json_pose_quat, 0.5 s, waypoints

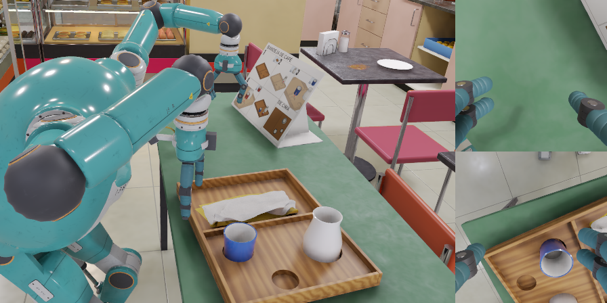R 342 -272 996, 0 1 -100, 0 100 1, 92, tips 0 -55 145, 12 54 146, -12 54 146. L 379 406 942, 0 1 -100, 97 -23 0, 75, tips 0 47 146, 12 -46 147, -12 -46 147. Base. Camera 421 -979 1466, -2 88 -47, 100 5 6
{"right": {"position": [0.342, -0.272, 0.996], "rotation": [0.002, 0.002, 1.000, 0.004], "gripper": 0.092, "thumb": [0.000, -0.055, 0.145], "index": [0.012, 0.054, 0.146], "middle": [-0.012, 0.054, 0.146]}, "left": {"position": [0.379, 0.406, 0.942], "rotation": [0.003, -0.785, -0.619, -0.002], "gripper": 0.075, "thumb": [0.000, 0.047, 0.146], "index": [0.012, -0.046, 0.147], "middle": [-0.012, -0.046, 0.147]}, "base": [0.000, 0.000, 0.000]}

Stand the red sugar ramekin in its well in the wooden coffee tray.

{"right": {"position": [0.342, -0.271, 0.996]}, "left": {"position": [0.380, 0.406, 0.941], "gripper": 0.076}, "base": [-0.022, 0.086, 0.000]}
